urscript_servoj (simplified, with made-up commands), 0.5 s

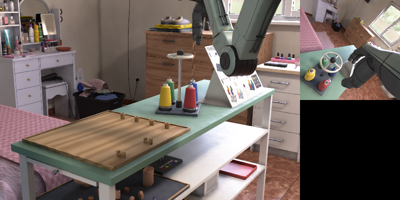R joints 35 21 124 -16 -105 15, 502 -345 317, 5 -6 -100, 50 -86 8, 73, tips 19 10 149, 30 102 150, 8 102 150, -13 48 79. Torso joints 752. Base. Camera -245 1083 464, 55 -80 -25, -82 -57 1
servoj([0.6130, 0.3606, 2.1668, -0.2844, -1.8402, 0.2613])
rq_move(94)
set_thumb([0.019, 0.010, 0.149])
set_index([0.030, 0.102, 0.150])
set_middle([0.008, 0.102, 0.150])
set_ring([-0.013, 0.048, 0.079])
set_torso([0.752])
set_base([0.000, 0.000, 0.0000])

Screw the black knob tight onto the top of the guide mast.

servoj([0.7080, 0.2661, 2.3239, -0.2078, -1.8604, 0.1585])
rq_move(92)
set_ring([-0.013, 0.048, 0.080])
set_base([0.000, 0.000, 0.0001])
